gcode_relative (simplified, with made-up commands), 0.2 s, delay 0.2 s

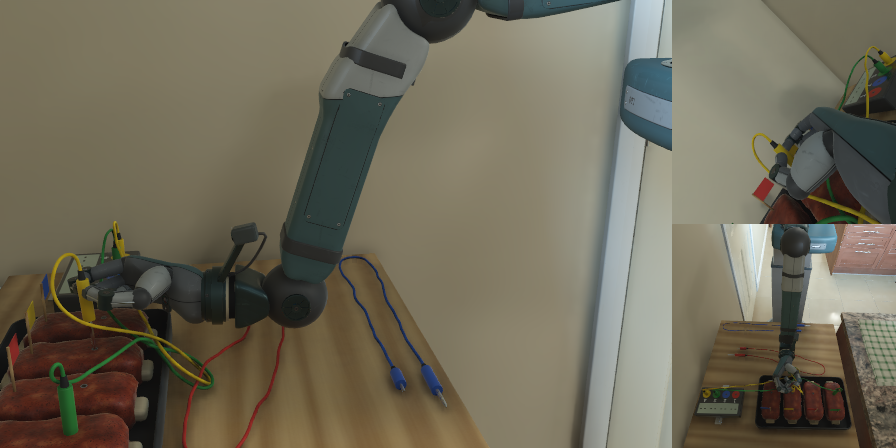R 777 39 116, 79 61 4, 61 -79 1, 0, tips 19 36 105, 19 57 107, 6 45 62. Base. Camera 583 795 444, -10 -94 -32, -99 11 0

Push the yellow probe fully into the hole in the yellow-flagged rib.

G91 G1 X-0.1 Y0.0 Z-0.4 A0.0 B0.0 C0.0 S0.2
